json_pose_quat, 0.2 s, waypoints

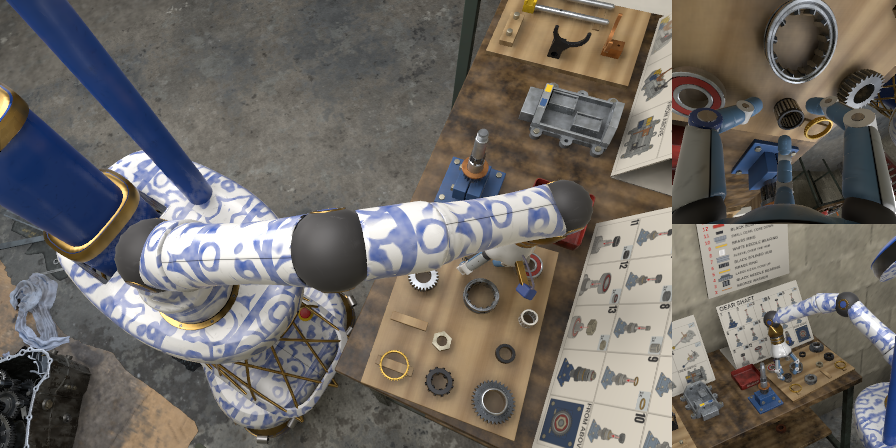R 460 326 43, -30 -7 -95, -93 -21 31, 56, tips 0 -36 147, 31 19 146, -31 19 146. Base. Camera 511 -13 919, -32 27 -91, 83 55 -13
{"arm": {"position": [0.460, 0.326, 0.043], "rotation": [0.124, 0.773, -0.615, -0.095], "gripper": 0.056, "thumb": [0.000, -0.036, 0.147], "index": [0.031, 0.019, 0.146], "middle": [-0.031, 0.019, 0.146]}, "base": [0.000, 0.000, 0.000]}

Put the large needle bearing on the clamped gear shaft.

{"arm": {"position": [0.459, 0.325, 0.042], "rotation": [0.094, 0.761, -0.638, -0.073], "gripper": 0.051, "thumb": [0.000, -0.033, 0.146], "index": [0.028, 0.017, 0.146], "middle": [-0.029, 0.017, 0.147]}}
